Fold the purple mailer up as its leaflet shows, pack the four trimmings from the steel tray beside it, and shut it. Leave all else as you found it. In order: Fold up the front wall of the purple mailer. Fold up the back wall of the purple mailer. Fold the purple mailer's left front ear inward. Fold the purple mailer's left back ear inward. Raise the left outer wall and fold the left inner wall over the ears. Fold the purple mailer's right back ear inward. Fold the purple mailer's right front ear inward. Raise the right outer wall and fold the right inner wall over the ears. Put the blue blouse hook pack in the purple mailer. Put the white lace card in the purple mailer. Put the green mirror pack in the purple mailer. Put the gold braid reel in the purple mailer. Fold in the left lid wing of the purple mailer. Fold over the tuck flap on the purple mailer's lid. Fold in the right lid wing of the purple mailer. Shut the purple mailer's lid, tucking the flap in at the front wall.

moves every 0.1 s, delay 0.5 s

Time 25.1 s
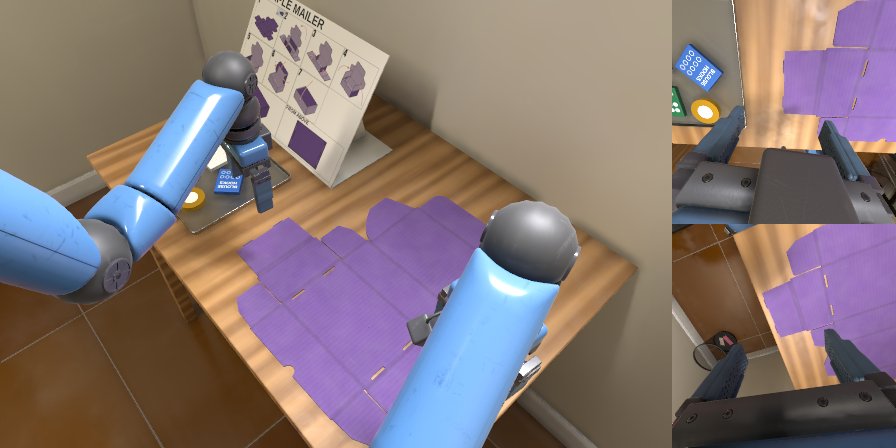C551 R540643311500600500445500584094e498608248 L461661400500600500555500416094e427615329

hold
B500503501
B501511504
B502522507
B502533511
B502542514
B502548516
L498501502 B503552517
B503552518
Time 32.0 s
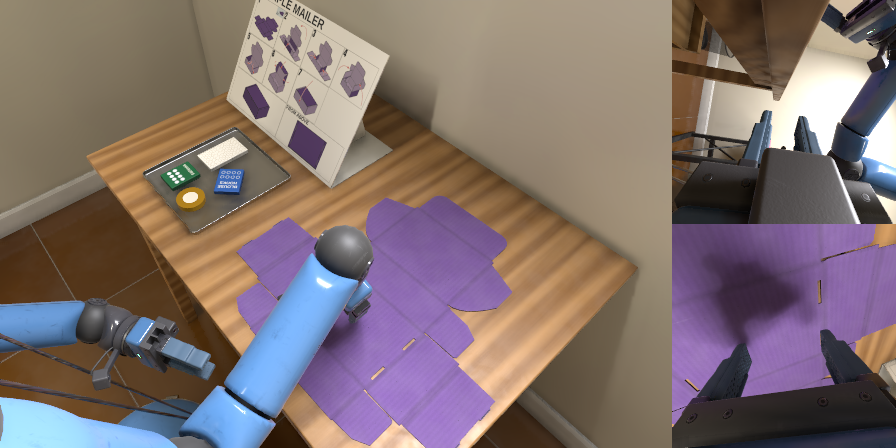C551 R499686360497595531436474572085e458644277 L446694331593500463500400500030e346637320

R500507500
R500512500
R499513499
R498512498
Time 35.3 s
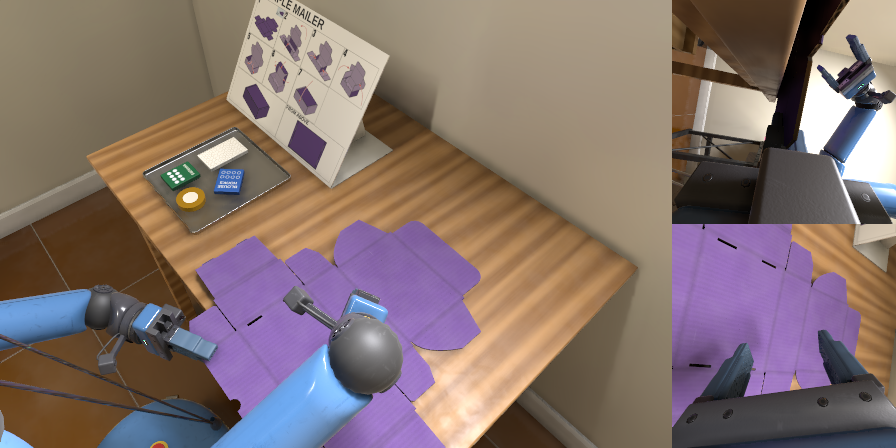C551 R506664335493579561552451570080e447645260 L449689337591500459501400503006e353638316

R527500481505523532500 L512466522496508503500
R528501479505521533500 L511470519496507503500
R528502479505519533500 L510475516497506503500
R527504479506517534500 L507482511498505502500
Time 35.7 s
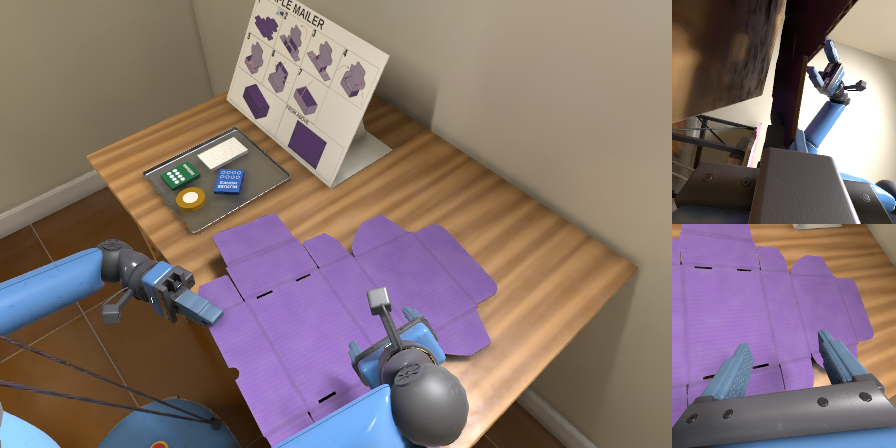C551 R519661329489569572591479535080e454645263 L453674346585502447508401509006e362641319

R524504480506515536500 L505488507
R520505485505514537500 L502494503499501500500
R514507490504512537500
R507510496504509538500 L500500500500500499500
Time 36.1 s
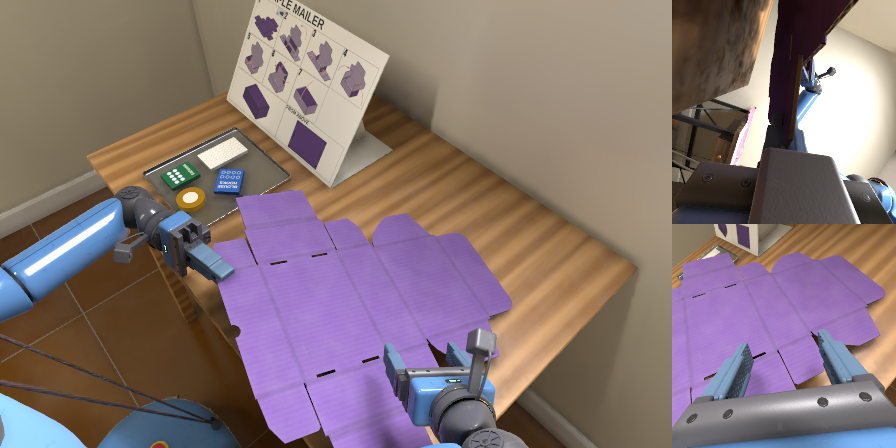C551 R531661320483555581596526502080e465644263 L458660356577503437515402513006e369644329

R503513500504506538500
R501517502504504538500
R500518503505502538500
R499515505504499532500
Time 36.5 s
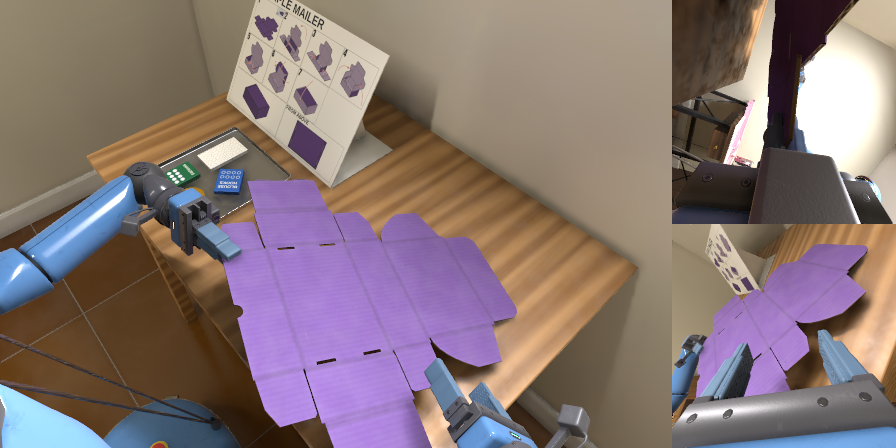C551 R542664312476534591560579487080e476641261 L459655358575504434517403514006e370644332

R498512507502495524500
R492508518501492516500
R484504533501490506500
R480502540501492500500
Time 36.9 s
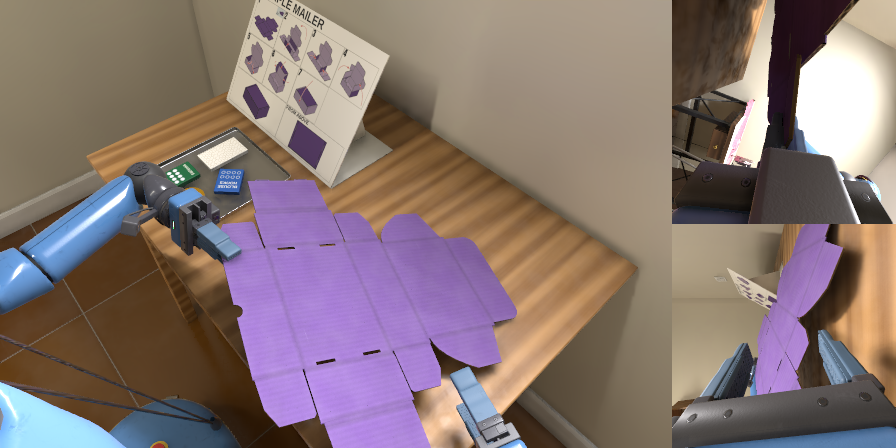C551 R542670313469513594511599490080e486637260 L459656358575504434517402514006e371644332

R480500539
R483499532 L499499500
R486498525
R492499515
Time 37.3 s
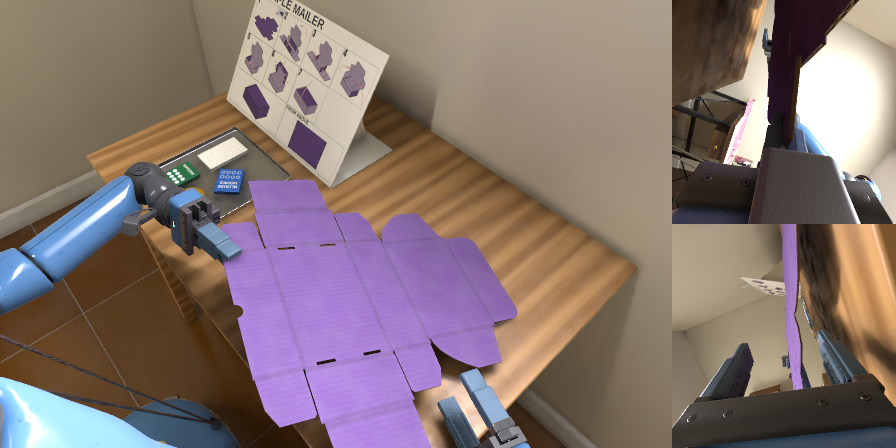C551 R539674321457497590479598493080e498631264 L460656358575504434517402514006e371644332

R497500506
hold
hold
R499500499500500500460
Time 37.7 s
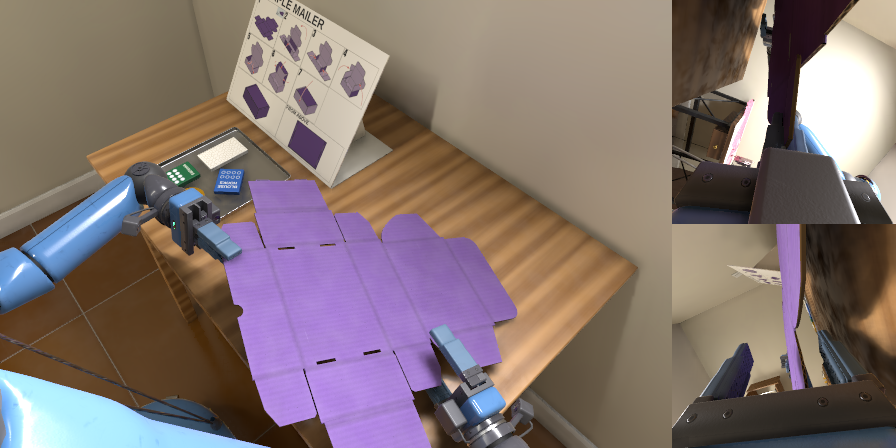C551 R532674335454497589480598493080e491634270 L459655359575504434517402514006e371644332

R499500499500500500460
R500500500500500500460
hold
R500499500500500500460
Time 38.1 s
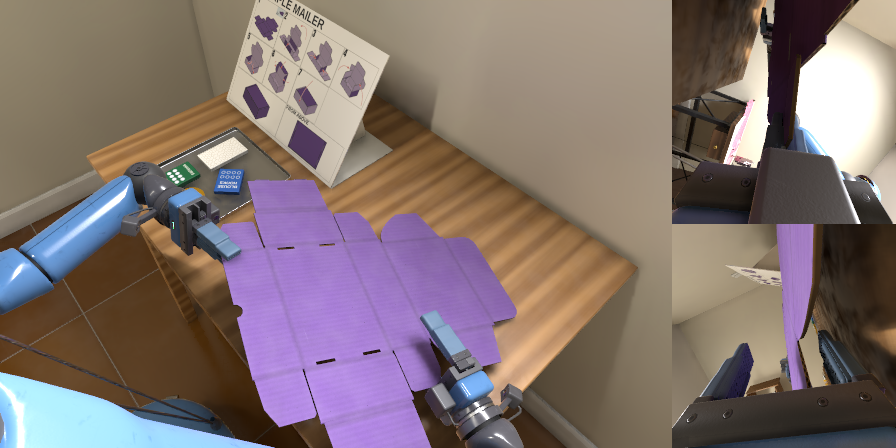C551 R531674338455497589480598493080e490635270 L459655358575504434517402514006e370644332

R500499500500500500460
R500500500500500500460
hold
hold
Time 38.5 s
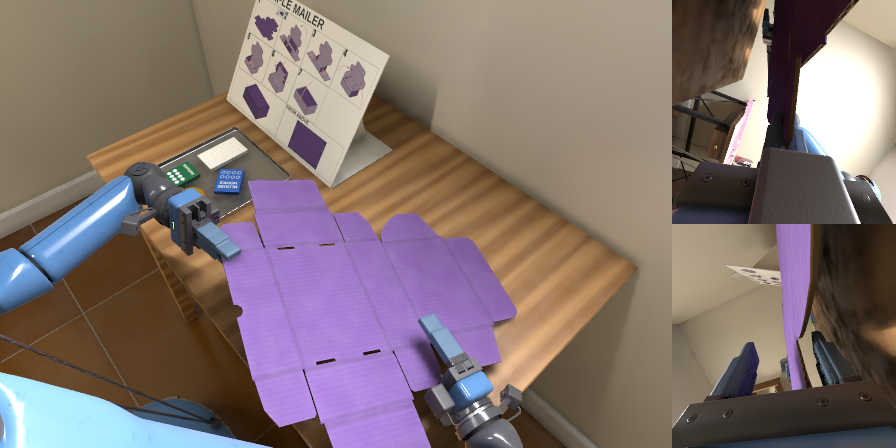C551 R531674338455497589480598493051e490635270 L459655358575504434517402514006e370644332

hold
hold
R500498501502499496500 L500500500498500504500
R500495502504499489500 L500500499497500510500
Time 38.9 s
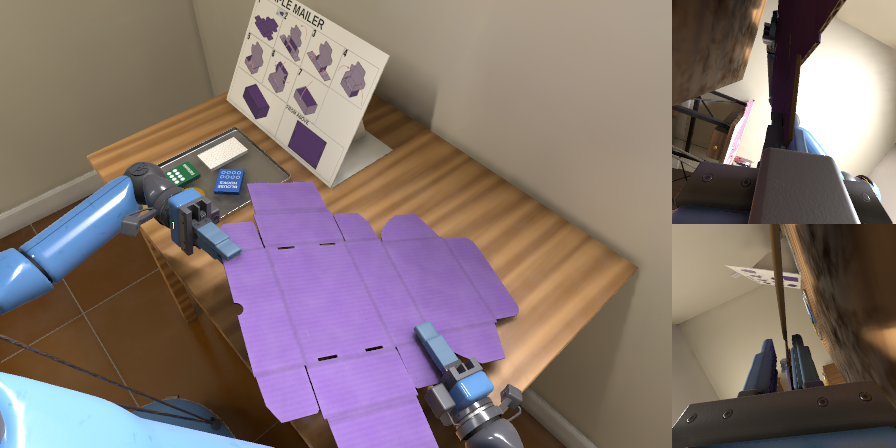C551 R531674338454497589480598493008e490635270 L459655358575504434517402514006e370644332

R500491504507498480500 L500500499494500519500
R499489506511496472500 L502500499491499528500
R498489506514495468500 L504501499489498533500
R496490506515495467500 L506503500488498534500
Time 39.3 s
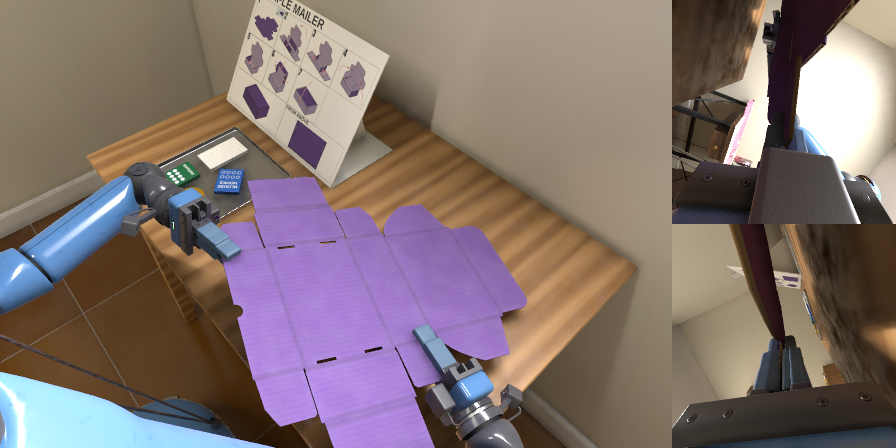C551 R531673338454498589485599495006e490635271 L459656358575506434521404515006e370644332

R495492506514496468500 L509506502487497534500
R493494506514496470500 L510509502486496533500
R491496506514495472500 L511512502485496533500
R490498505514494473500 L512514503484496532500
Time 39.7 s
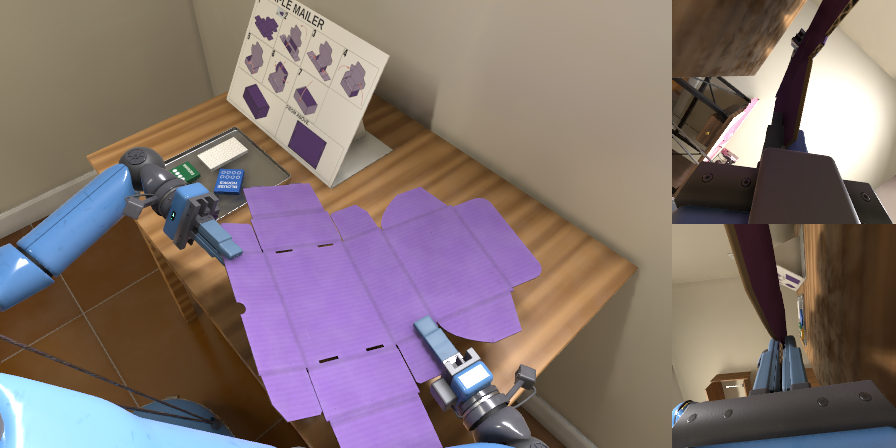C551 R531669340450503586526596512006e489635271 L460656358569528433559424528006e371645333

R490501505514494474500 L512516504484495531500
R490504504513495476500 L512518504485495529500
R491505502512496479500 L512519504485496526500
R491506501511496481500 L511519505485497525500
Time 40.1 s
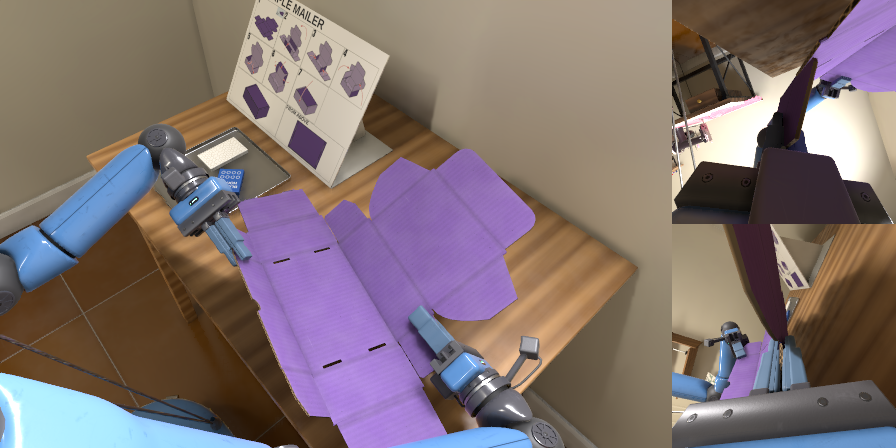C551 R528666342447509584563570533006e487636272 L464660359553544428585470544006e378645343

R491506501510496483500 L510519505486497523500
R492508501510497485500 L509519504488497520500
R493509501508497487500 L506517502492497514500
R494510500506498490500 L502513500496498506500
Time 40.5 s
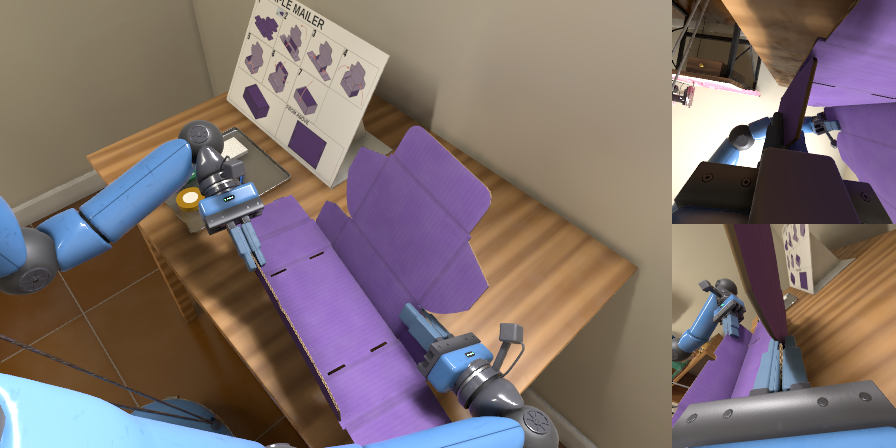C551 R525668343445511583580537548006e485637272 L469668362538545419584519550006e388645352

R495510500505499492500 L498509498503499496500
R496511500504499494500 L494505495510499486500
R496511500502499496500 L492503493513499480500
R497509500501499497500 L491502492515499477500
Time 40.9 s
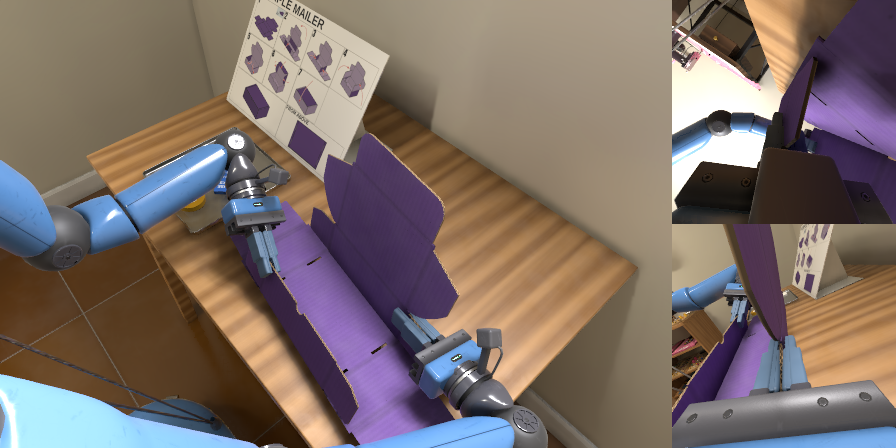C551 R522672344444512582583512555006e484637272 L472676363530541414574547548006e396642360

R497508500 L490502492516500476500
R498508500500500499500 L490503492516500476500
R498507500500500498500 L490504492516500475500
R499505500 L490505492516500475500
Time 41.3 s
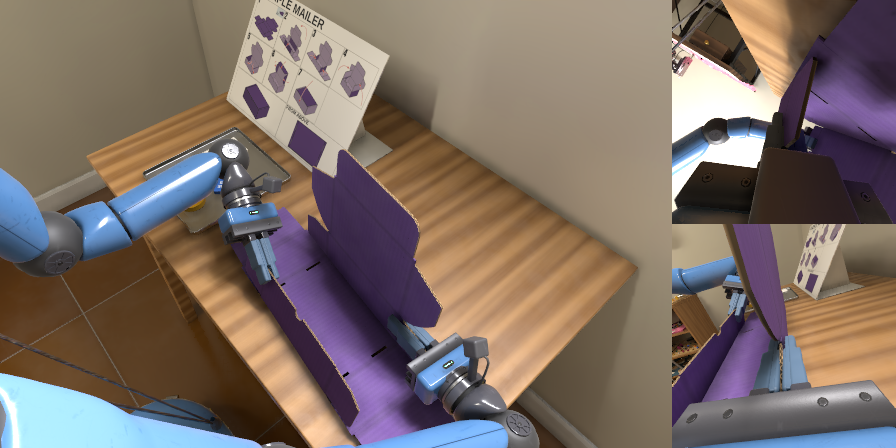C551 R521676343444511582583503556006e485637273 L469678362539545420580528554006e389644354

R499504500 L492505494513500479500
R499503500 L494504496510500485534
L497502497506500492500
L499501498
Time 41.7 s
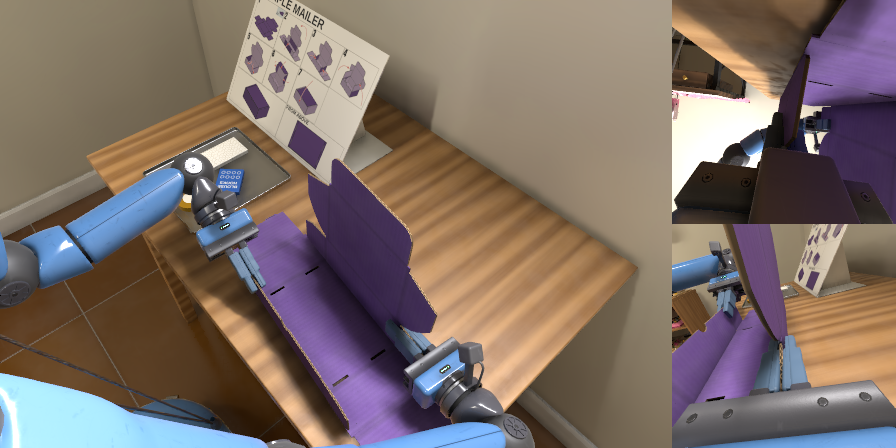C551 R521679343444512582582501557006e486636273 L464680358558546433581478555006e377645341

R500501501500500499500
hold
hold
hold
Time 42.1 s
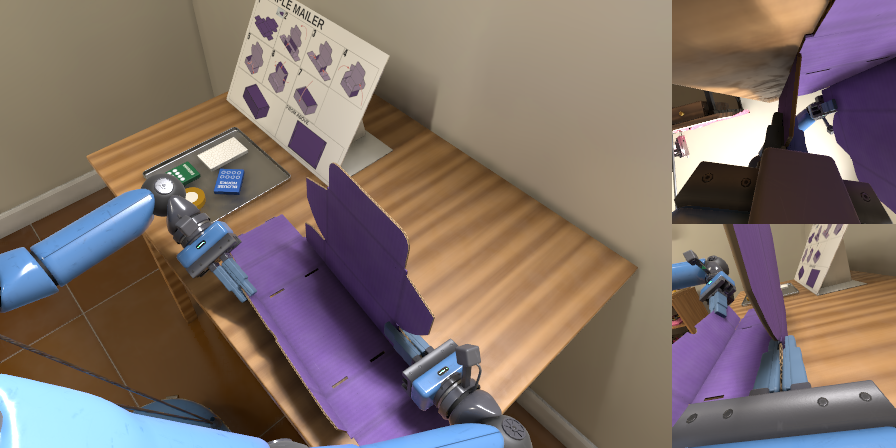C551 R521680343444511582582501557006e486636273 L462682356567542439574456551006e370644334

hold
hold
hold
R500502501498500498500 L494504509503497500500
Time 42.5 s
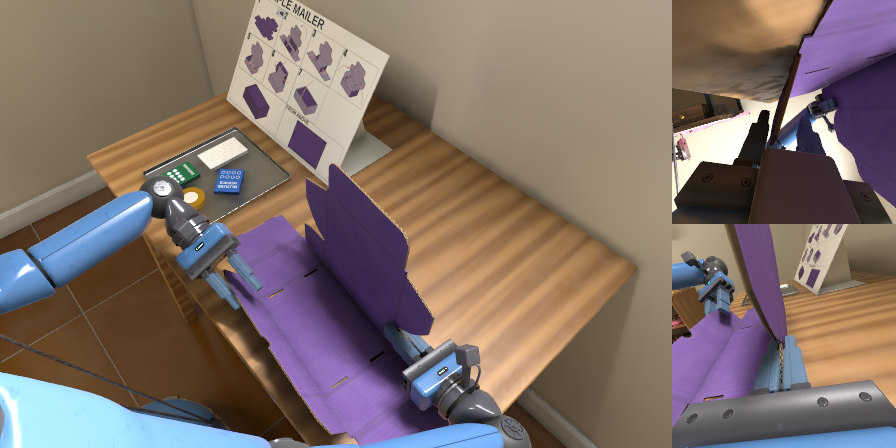C551 R521680343444511582582501557006e486636273 L462682356567542439574456551040e370644334

R499504501497500497500 L488508519506494500500
R499505501497500497500 L486509524508492501500
R499506501496500497500 L488507527508491501500
R499506501495500496500 L493504528508489502500
L500499527508488503500
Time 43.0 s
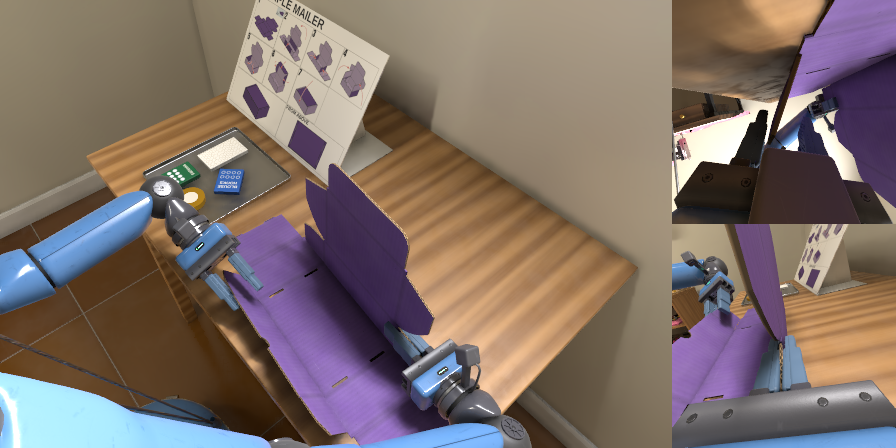C551 R521680344444512582582501557006e486636274 L462682357567543439574456551040e370644333

L510492522506491503500
L519486517503495503500
R499504501 L525485508
L527487498501501501500
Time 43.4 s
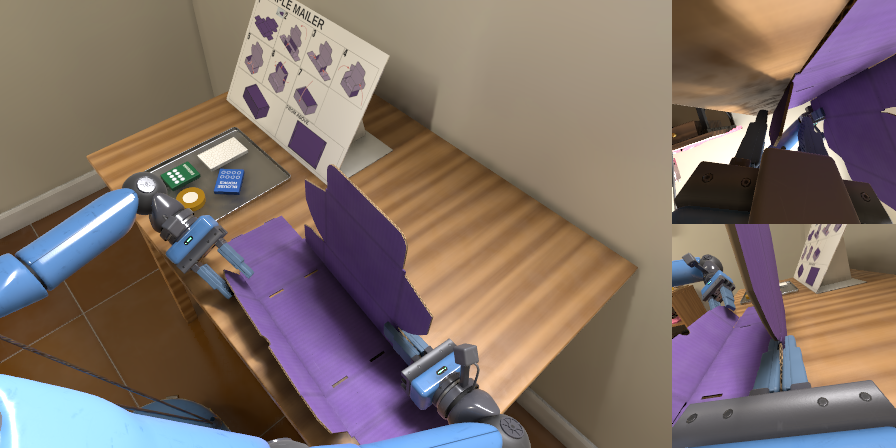C551 R521681344444513582583500556006e486636273 L456685368574549454568451555040e369644329

L526490488502504501500
L524493482502505500500
L519498477500506500500
L515501474500506500500
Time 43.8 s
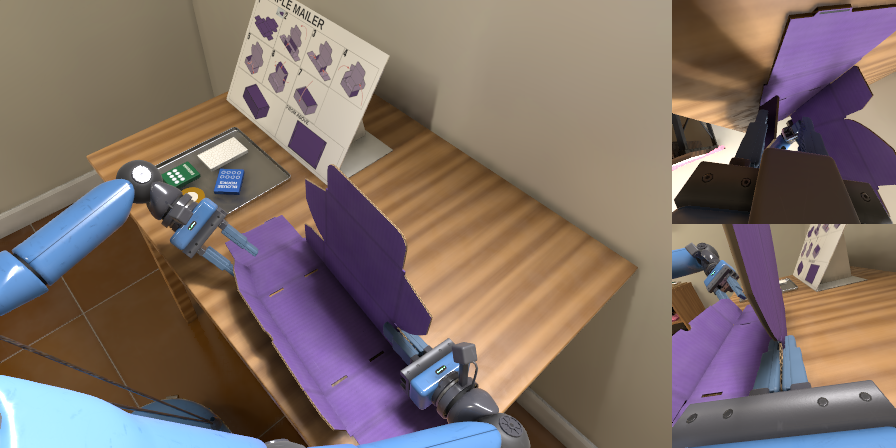C551 R520681344444515582583500556006e486636273 L463681377576556466564450558040e370644333

L509504475500505499500
L503505478499504499500
L501504487
L499500497
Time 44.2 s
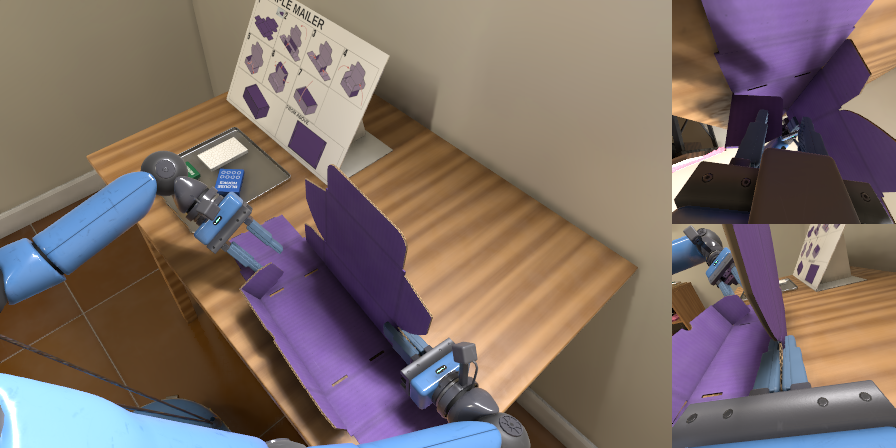C551 R521681344444515582583500556006e486636274 L473678371573558463567449553040e372645338

L491494508500500500500
L484489518500500500460
L482492531497501502500
L484499542493501504500
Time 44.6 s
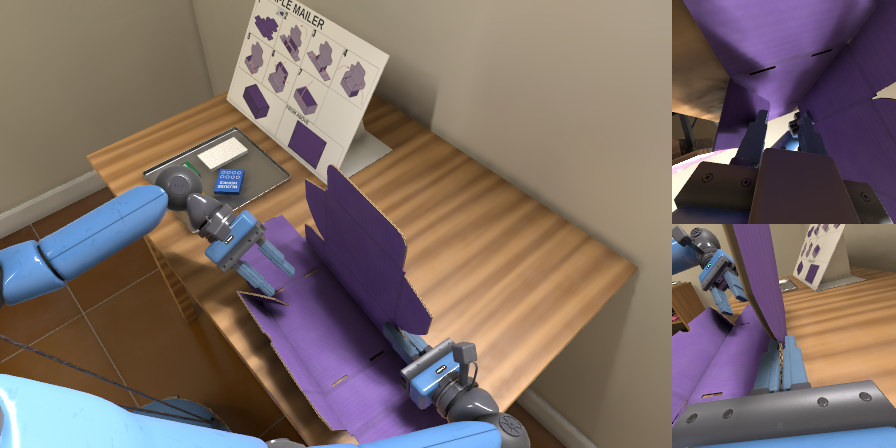C551 R521681344444515582583500556006e486636274 L476679360570557458571449548040e371645338

L494507548487502508500
L504513549482503511500
L513512544481503512500
L518510536482503512500
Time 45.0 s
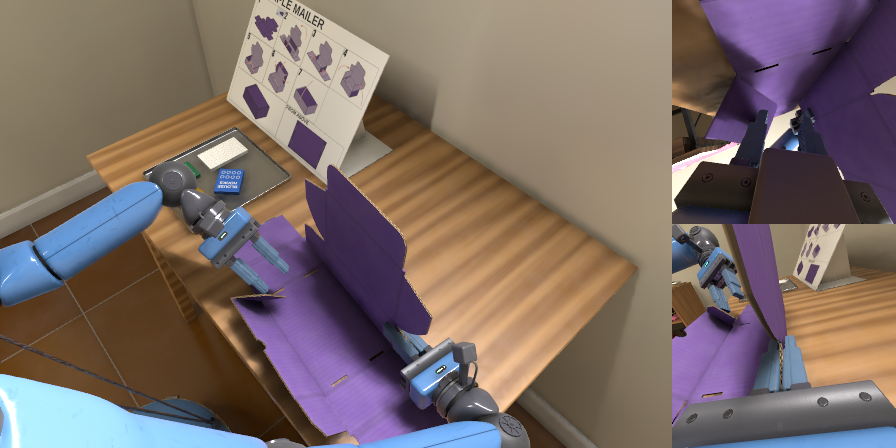C551 R520681344444515582583500556006e485637274 L471677366570557457571449549040e373645338

L520508530484502510500
L520506525487501508500
L521506520490501507500
L523504509493501505500
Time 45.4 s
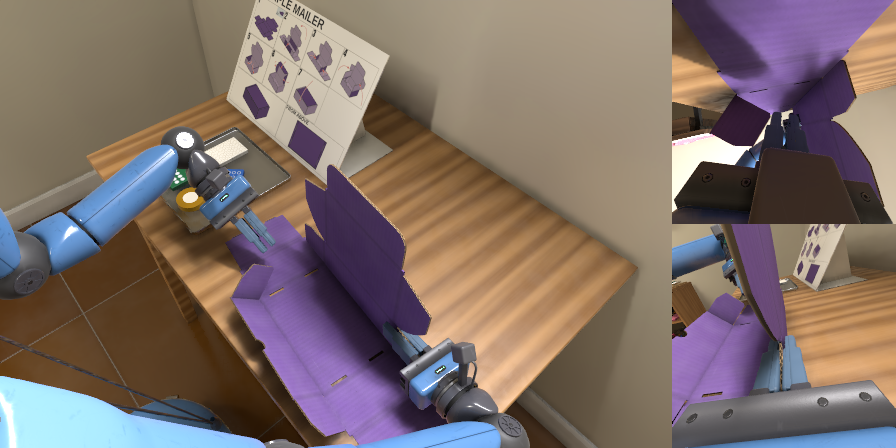C551 R520681344444515582583500556006e485637273 L470680386561554442578470555000e389643359

L527503494
L520502484500498500500
L504502478499495499500
L492502473496492498500
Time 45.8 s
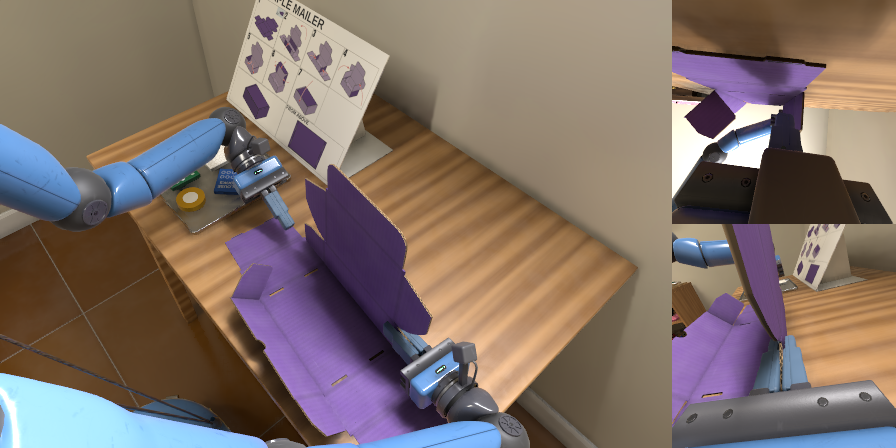C551 R520681344444515582583500556006e485637274 L479683399552546428582495556000e405633380

L485501470494490496500
L488500468494490494500
L496500466494492493500
L506500467493494494500
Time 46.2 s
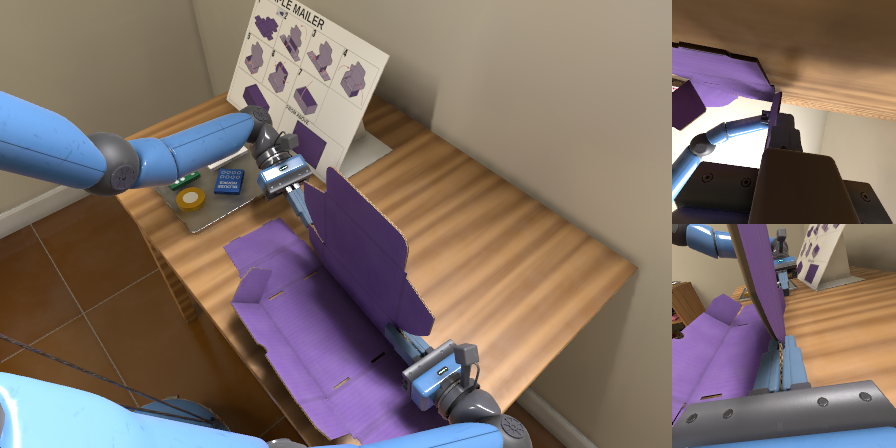C551 R521681343444515581582500557006e486636274 L488684397552545427582499558000e408632380

L515500470494496494500
L520500477496497496500
L521500485497498498500
L516499492499499499500
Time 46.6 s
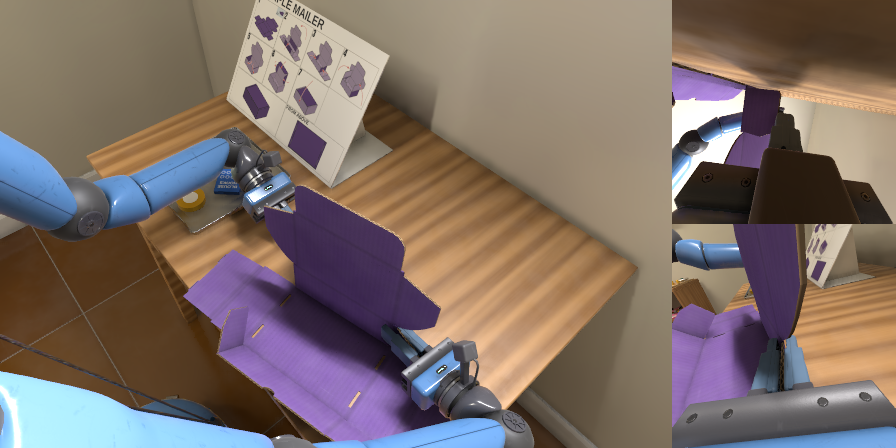C551 R520681343441516579580500560010e487636274 L483684384566534433571499570000e396641364

L507499496
hold
hold
L489496507
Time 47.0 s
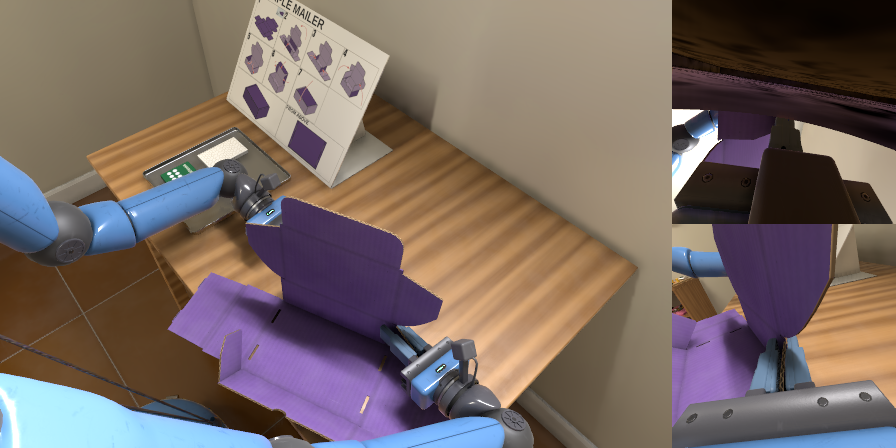C551 R520681343441517579580500560011e486636274 L491684375571526435567500574000e396642361

L481493516
L473491519500501500500
L467488519501501501500
R504504502497505497500 L460487518504500505500
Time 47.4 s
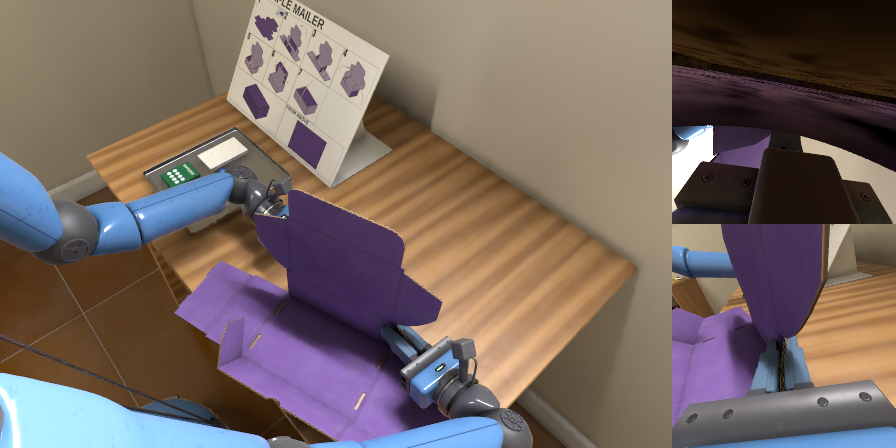C551 R520681344442517579581500559010e486636274 L494684374572526436566500575000e397642361

L454487517507499509540
L452492520509498511540
R499502499 L453497524510498512540
R500501499500500500500 L453499525509498512540
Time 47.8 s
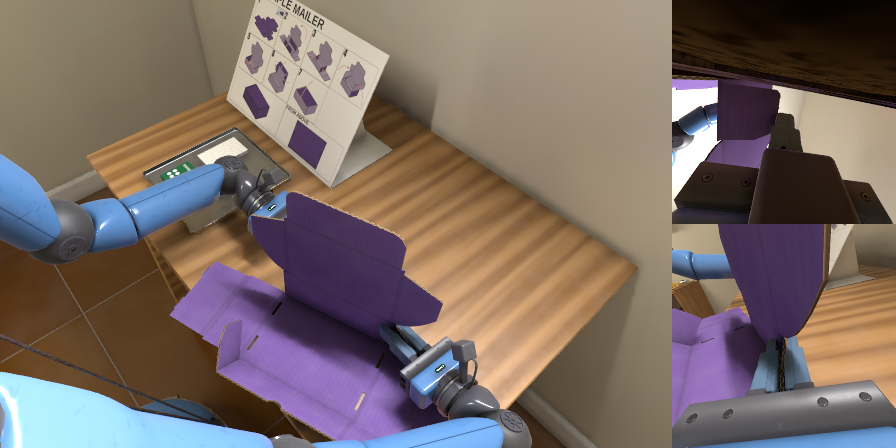C551 R519681344441514579580501560010e487636274 L486682382572527436566500575000e393643361

R500499499502500502500 L452500521509498511540
R501496498504500503500 L452505511509498510540
R502494497505500503500 L454511500507499510540
R501494496505500503500 L465517495505499507531
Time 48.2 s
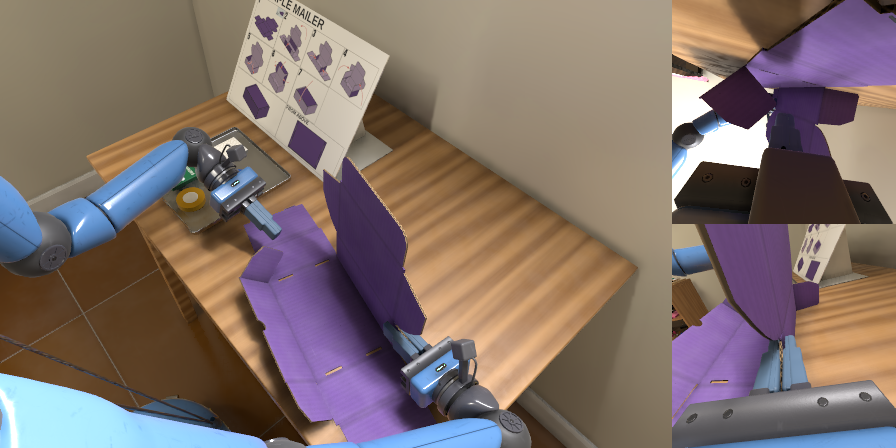C551 R520681344444517581583500556006e485637273 L464677392568546443564500577016e385644356

R501494497506500502500 L477522494503500504500
R502495498505500502500 L490523493
R501497499503500502500 L500520494501500501500
L502512495
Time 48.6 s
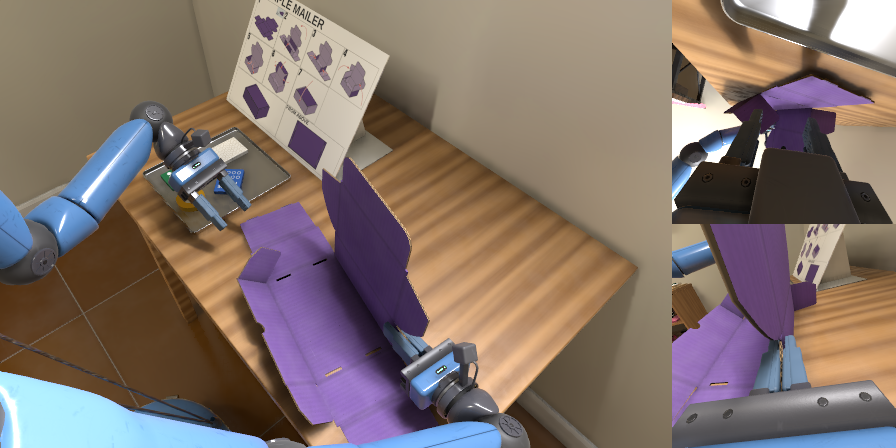C551 R521680344444512582583501556006e487636273 L446679398562561451562500579066e381645351

R500499500
hold
hold
hold
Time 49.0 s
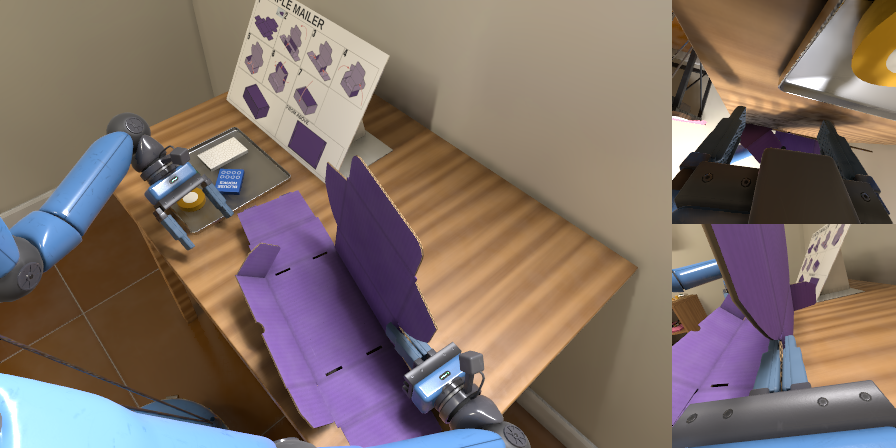C551 R522678342444504583583501556006e489635273 L438689395559566454562500579090e379645346

hold
L498487505500499500460
L498473509500497500460
R499500499501499499500 L505466509500498500460
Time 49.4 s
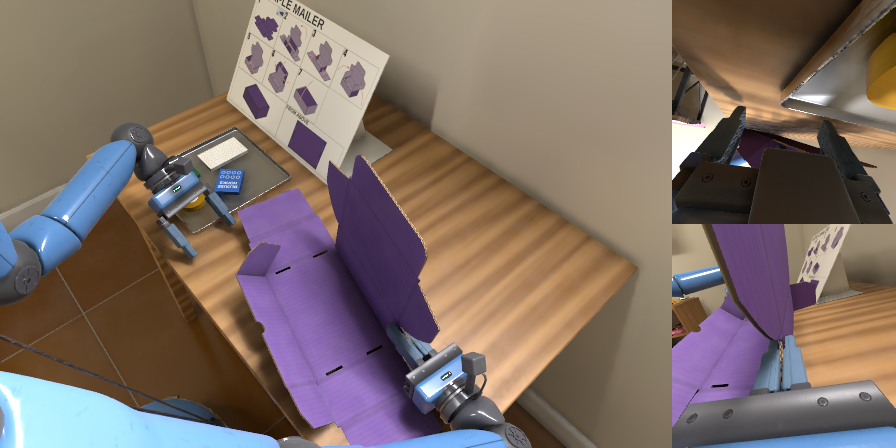C551 R522678342444504583583501556006e489635274 L439690395559567454562500579090e379645346

R499501499499497499500 L516466507500501500500
R499503500497496498500 L533473503501505500500
R499504500497495497500 L548482501502508500460
R499505500497495496500 L554491504502509500460
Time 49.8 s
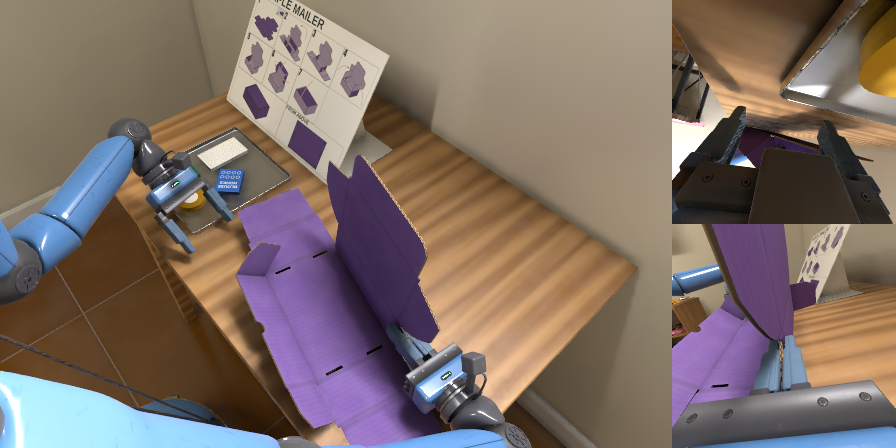C551 R522678342444504583583501556006e489635274 L438684397560567456560500580090e379645346

R498505500496495496500 L555496509501510501460
R498503499497495497500 L553500515500511502460
R499502500498497498500 L551503518499512504460
R499502501498499498500 L550503516500512507472
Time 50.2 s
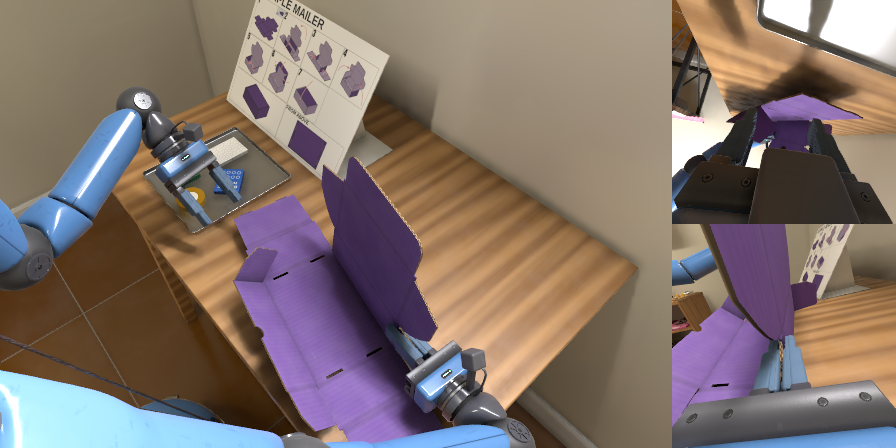C551 R521679342440509579580501561006e491634275 L452672399557568453565498576050e384645355

R498502501497500497500 L551502510502513508500
R499502501497503497500 L550502499503513510500
R500503501496506497500 L547502486505512511500
R500503501496510497500 L541502472505509510500
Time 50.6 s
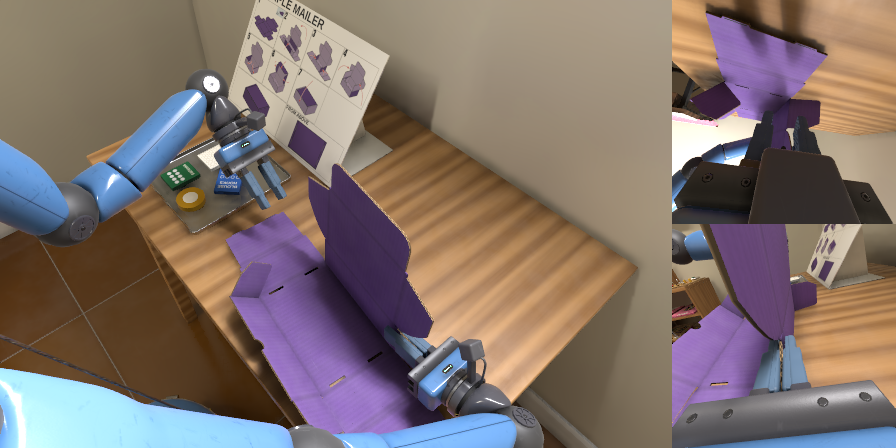C551 R520681342435516575576501565006e492633276 L475672404545570444577502564013e401637373

R501503502496513498500 L532502463505505508500
R501503501496513498500 L523502466504503504500
R501502501497510498500 L516501474502501502500
R501502501497506498500 L508501487501500501500
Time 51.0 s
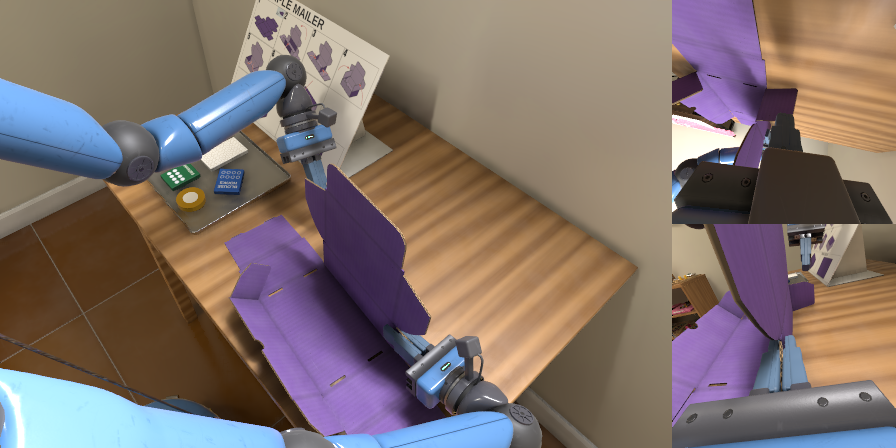C551 R520681343441518578580501560006e488635274 L500673402520578441588513546000e425620386

L503501497
hold
hold
hold
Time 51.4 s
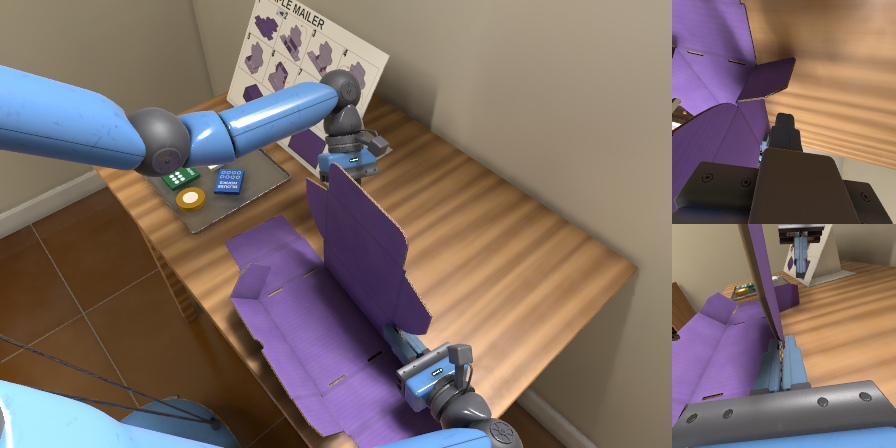C551 R521681343453519586588502547006e478640270 L509674389512582443588517543000e435616380

hold
L499499500
L499499501
hold
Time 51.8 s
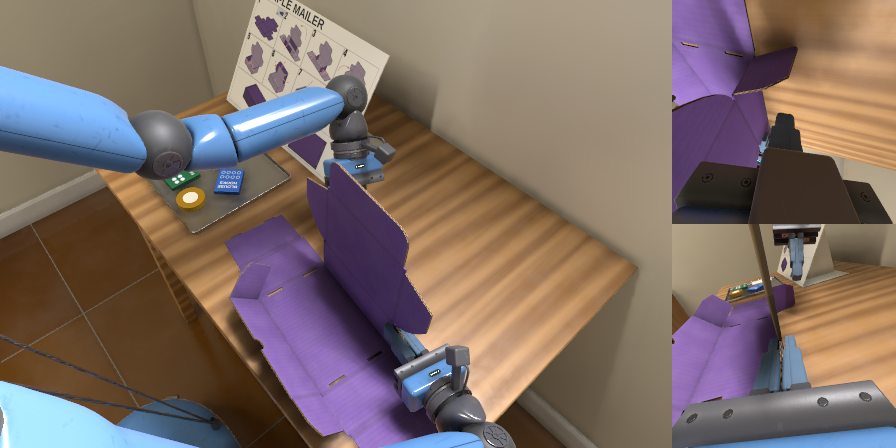C551 R521681343455519587589502546006e477640270 L510674388512582444588517544000e435616379

hold
hold
L498510497498498501500
L497520495496496503500
L494523496494496503500
